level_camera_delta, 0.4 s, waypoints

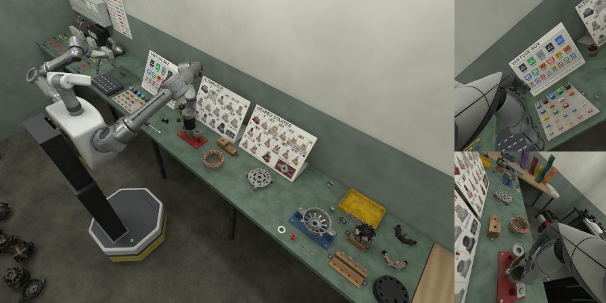R -195 1023 1246, -1 100 0, 24 1 -97, 8, tips 17 33 122, 18 68 124, 7 47 80, -11 43 71. L -802 950 1548, 0 100 0, -68 0 -74, 104, tips 9 10 133, 25 -112 135, 6 -113 135, -11 -113 131. Base. Camera 1254, 1 76 66, 100 -2 0

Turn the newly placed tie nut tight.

R501499499500401499501t500500500i500500500m500500500r500500500 L500500500500500500500 B500500500
